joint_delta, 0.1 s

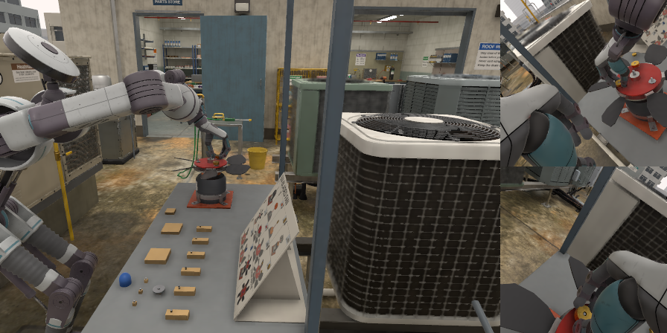R joints 140 9 -107 95 69 -72 93, 756 189 211, -1 2 -100, 100 -1 -1, 14, tips 21 41 152, 34 75 154, 8 76 154. L joints 149 84 -100 115 97 -67 6, 637 412 330, 1 0 -100, -89 46 0, 27, tips 21 -35 153, 34 -81 155, 9 -82 155. Torso joints 378. Base. Camera 752 -1294 637, 10 94 -31, 99 -10 2

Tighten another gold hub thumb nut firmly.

R503419493417571325730486t505526490i498488495m500489495 L500500500500500501500499t500500500i500500500m500500500 B500500500
